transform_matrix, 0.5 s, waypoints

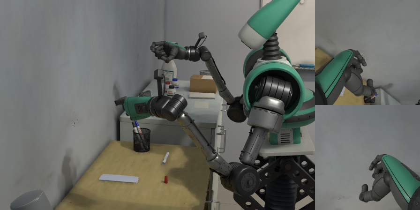R 506 -168 447, 59 75 -30, 78 -43 45, 27, tips 16 17 107, 16 76 108, 6 44 74, -10 40 66, -21 39 60. L 496 285 386, 31 -95 -1, -92 -30 25, 25, tips 16 -18 107, 17 -72 108, 6 -44 74, -10 -40 66, -21 -39 60. Camera 163 1657 753, 17 -95 -27, -98 -18 1
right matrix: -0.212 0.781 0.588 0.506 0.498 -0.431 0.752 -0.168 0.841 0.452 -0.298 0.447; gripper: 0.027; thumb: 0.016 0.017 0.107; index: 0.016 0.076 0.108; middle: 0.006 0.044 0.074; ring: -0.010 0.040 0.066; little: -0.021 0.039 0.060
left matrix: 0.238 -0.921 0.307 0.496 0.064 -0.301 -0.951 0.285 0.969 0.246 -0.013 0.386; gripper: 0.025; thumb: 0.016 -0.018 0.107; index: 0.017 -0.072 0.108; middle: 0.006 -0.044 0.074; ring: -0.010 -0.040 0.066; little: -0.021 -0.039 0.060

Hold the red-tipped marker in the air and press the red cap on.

right matrix: -0.439 0.798 0.413 0.533 0.597 -0.084 0.798 -0.122 0.671 0.596 -0.440 0.392; gripper: 0.021; thumb: 0.016 0.022 0.106; index: 0.016 0.070 0.107; middle: 0.006 0.044 0.073; ring: -0.010 0.041 0.066; little: -0.022 0.039 0.059
left matrix: 0.237 -0.921 0.308 0.496 0.064 -0.301 -0.951 0.285 0.969 0.245 -0.013 0.386; gripper: 0.017; thumb: 0.017 -0.025 0.106; index: 0.017 -0.069 0.107; middle: 0.006 -0.044 0.075; ring: -0.010 -0.041 0.066; little: -0.021 -0.039 0.059
